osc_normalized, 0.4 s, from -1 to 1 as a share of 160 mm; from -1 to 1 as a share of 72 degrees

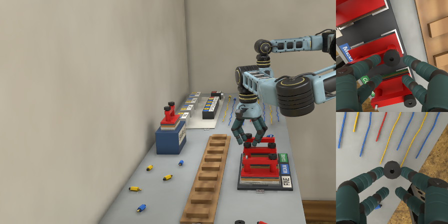R 371 -454 133, 0 0 -100, -92 -39 0, 22, tips 19 -19 131, 19 20 131, -19 13 129, -19 -13 130. L 426 111 107, -1 0 -100, 93 -37 -1, 33, tips 18 25 131, 19 -25 131, -19 -24 131, -19 24 131. Base. Camera 387 1659 596, 19 -95 -24, -98 -18 -6

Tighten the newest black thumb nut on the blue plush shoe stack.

[0.000, 0.000, 0.000, 0.000, 0.000, 0.000, 0.89, 0.000, 0.000, 0.000, 0.000, 0.000, 0.000, 0.000, 0.000, 0.000, 0.000, 0.000, 0.000, 0.093, 0.022, -0.003, 0.001, 0.001, 0.659, 0.41, 0.000, 0.000, 0.000, 0.000, 0.000, 0.000, 0.000, 0.000, 0.000, 0.000, 0.000, 0.000, 0.000, 0.000, 0.000]
